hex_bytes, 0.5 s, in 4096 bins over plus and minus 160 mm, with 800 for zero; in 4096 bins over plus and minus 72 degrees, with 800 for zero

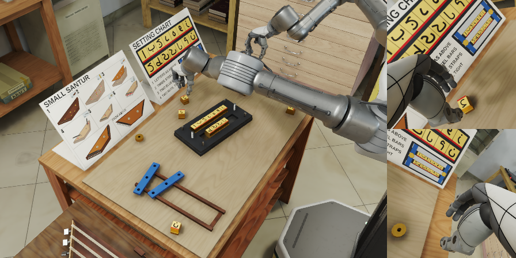R 266 881 1374, 0 100 0, -68 0 73, 40, tips 14 23 134, 26 79 135, 7 79 135, -11 43 71. L -38 934 1203, 1 100 -1, 53 -1 -85, 41, tips 14 -22 134, 25 -79 135, 7 -79 135, -11 -43 71. Base. Camera 1843, 0 70 72, 100 0 0

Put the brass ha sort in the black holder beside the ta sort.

8008008008008008009BE80080080080080080080080080080080080080A7DB8AF7F87FC8119BD800800800800800800800800800800800800800800800
